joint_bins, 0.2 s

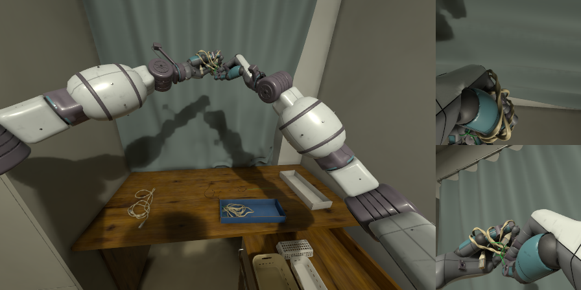R joints 89 29 -37 95 46 -31 58, 851 -1 805, 47 84 -26, 63 -12 76, 0, tips 19 53 153, 26 65 155, 9 56 79. L joints 119 38 -81 81 140 -10 84, 879 4 881, 5 -87 48, -93 13 35, 0, tips 16 -57 152, 30 -57 153, 5 -65 156. Torso joints 521. Base. Head 0 23. Camera 178 0 771, 92 0 -39, 0 -100 0

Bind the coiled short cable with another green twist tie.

137 135 115 115 187 142 103 0 128 128 128 128 128 128 128 128 128 127 127 129 127 128 127 128 0 128 128 128 128 128 128 128 128 128 128 128 128 128 128 128
